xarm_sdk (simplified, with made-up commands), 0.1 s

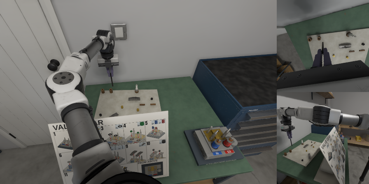R 912 67 174, 1 1 -100, 0 -100 -1, 7. Base. Camera 251 -11 658, 71 -10 -70, -13 -99 0
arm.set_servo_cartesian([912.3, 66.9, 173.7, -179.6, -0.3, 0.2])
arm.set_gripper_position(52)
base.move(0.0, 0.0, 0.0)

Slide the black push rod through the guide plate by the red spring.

arm.set_servo_cartesian([880.1, 25.9, 179.3, -179.6, -0.2, 0.2])
arm.set_gripper_position(38)
base.move(-0.1, -0.1, 0.0)
